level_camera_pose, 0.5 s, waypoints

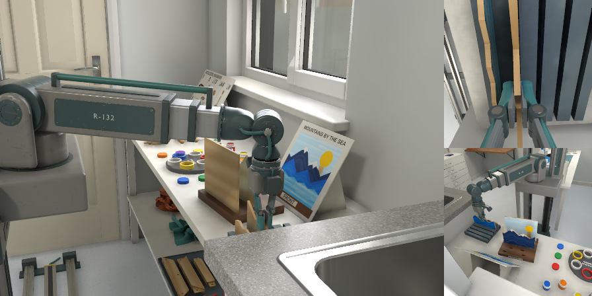R 99 468 965, 0 100 0, 95 0 32, 5. Camera 562, 0 28 96, 100 0 0
R525617491500600500595500532005

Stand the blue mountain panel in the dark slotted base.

R527591496500600500595500532000
